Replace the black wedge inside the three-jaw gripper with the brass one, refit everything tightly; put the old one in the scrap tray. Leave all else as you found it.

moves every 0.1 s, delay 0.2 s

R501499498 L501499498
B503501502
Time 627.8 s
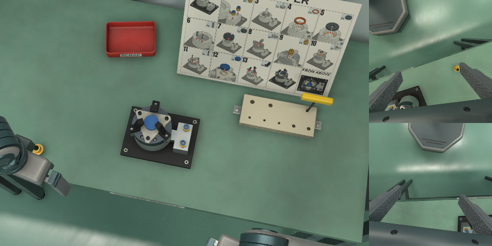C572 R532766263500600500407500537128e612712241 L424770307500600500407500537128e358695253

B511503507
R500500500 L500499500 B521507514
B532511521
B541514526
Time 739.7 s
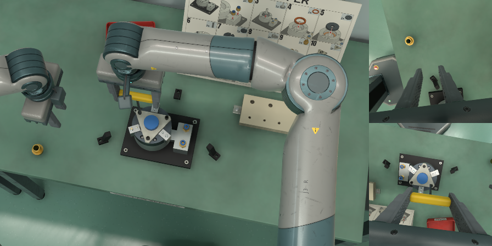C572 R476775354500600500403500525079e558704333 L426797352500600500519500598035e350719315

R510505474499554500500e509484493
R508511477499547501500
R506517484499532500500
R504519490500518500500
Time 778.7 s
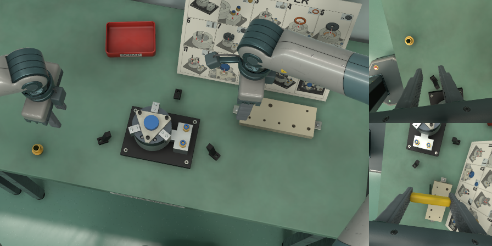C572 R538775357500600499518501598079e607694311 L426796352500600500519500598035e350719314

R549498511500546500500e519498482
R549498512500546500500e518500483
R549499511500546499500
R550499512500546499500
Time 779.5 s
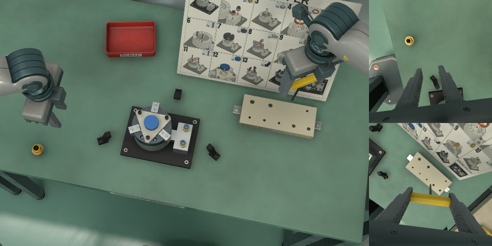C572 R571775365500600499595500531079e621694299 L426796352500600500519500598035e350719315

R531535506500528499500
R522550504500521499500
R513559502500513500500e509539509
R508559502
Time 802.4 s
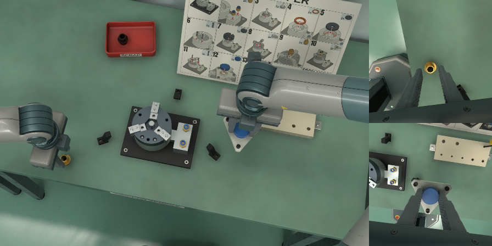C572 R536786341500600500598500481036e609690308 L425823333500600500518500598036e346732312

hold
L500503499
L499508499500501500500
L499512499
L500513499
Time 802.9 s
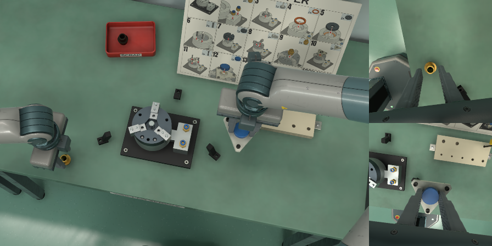C572 R536786341500600500598500481036e609690308 L425824333500600500518500598036e346733312

hold
hold
hold
hold
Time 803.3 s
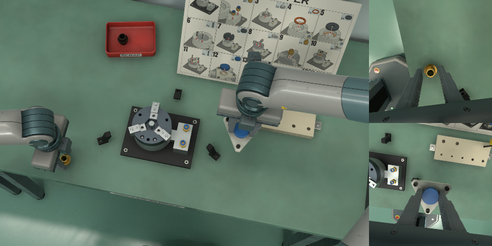C572 R536786341500600500598500481036e609690308 L424828333500600500519500598036e346735312

L500500499500500500464
hold
hold
hold
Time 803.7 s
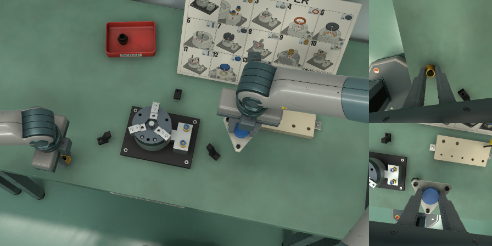C572 R536786341500600500598500481036e609690308 L424828333500600500519500598020e346735312

L500495499
L500488499
L501473499
L502458500e498478497
L504444500
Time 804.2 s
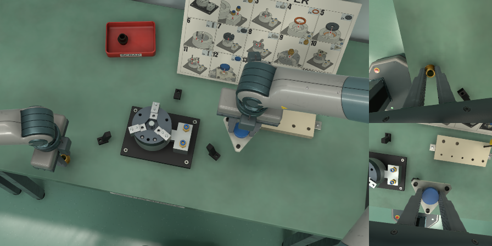C572 R536786341500600500598500481036e609690308 L424826333500600500519500598020e346735312

L507436501
L512434502
L520437505
L531449508e526468524
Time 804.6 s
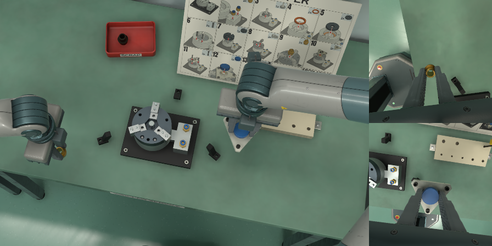C572 R536786341500600500598500481036e609691308 L425811333500600500519500598020e345727310

L542465511
L552481514
L560492517
L564497519
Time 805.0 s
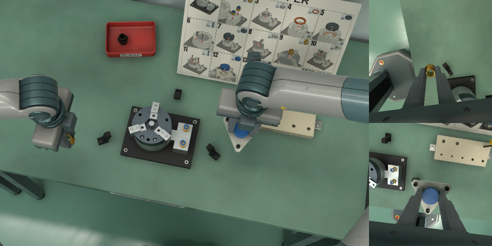C572 R536786341500600500598500481036e609691308 L436792337500600500519500598020e352716316

L567499519e564491543
L567499519e564491538
L567500518
L563503518
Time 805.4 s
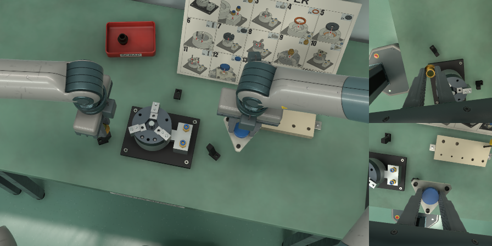C572 R536786341500600500598500481036e609691308 L457791344499600499519501598020e371712332

L556510516
L542516512
L524521507
L510519503
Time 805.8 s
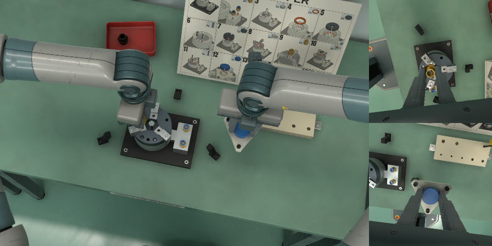C572 R536786341500600500598500481036e609690308 L476793349499600499519501598020e393711343

hold
L500504499
hold
hold
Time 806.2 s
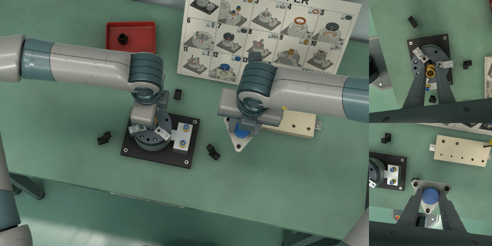C572 R536786341500600500598500481036e609690308 L482799351500600500519500598020e399715346

hold
L499499499
L498499499
hold
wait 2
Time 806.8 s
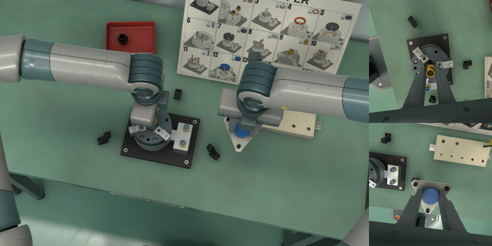C572 R536786341500600500598500481036e609690308 L482799351500600500519500598020e399716346

hold
L499501499
L499504499
L499506499
L500506499
L500506499
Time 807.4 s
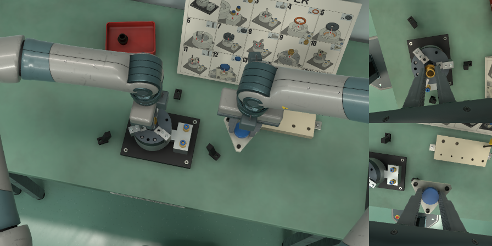C572 R536786341500600500598500481036e609690308 L482800351500600500519500598020e399716346

L499506499
L499506499
L499506499
L500506499e502502501
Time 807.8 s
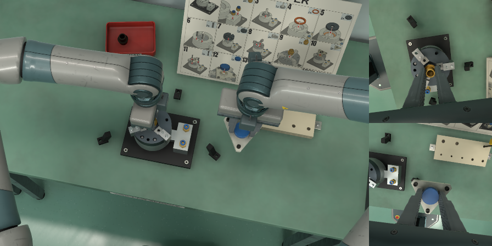C572 R536786341500600500598500481036e609690308 L482802351500600500519500598020e399718346

L500506499
L500505499
L500505499
L500505499
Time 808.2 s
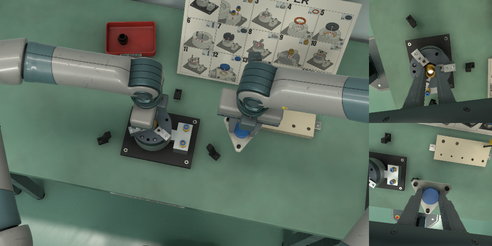C572 R536786341500600500598500481036e609690308 L482805351500600500519500598020e399718346

L499506499
L499506499
hold
hold
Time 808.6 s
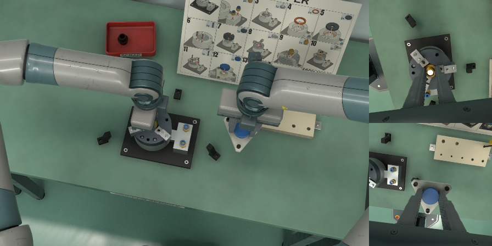C572 R536786341500600500598500481036e609690308 L482806351500600500519500598020e399720346

hold
L500499499
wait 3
L500499499500500500510
L499499499500500500509
